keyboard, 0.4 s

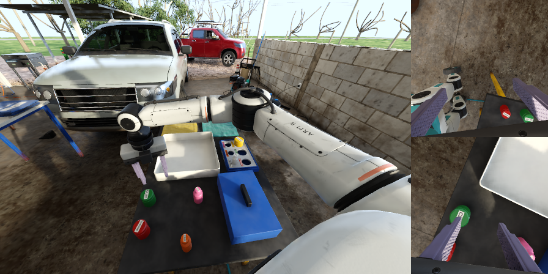R -193 438 326, 0 100 2, 92 0 38, 70. L -401 232 -21, 0 100 0, -48 0 88, 128. Base. Head -29 37. Camera 570, 0 61 80, 100 0 0

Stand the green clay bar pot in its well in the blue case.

R> a34 f25 s24 k1 q1
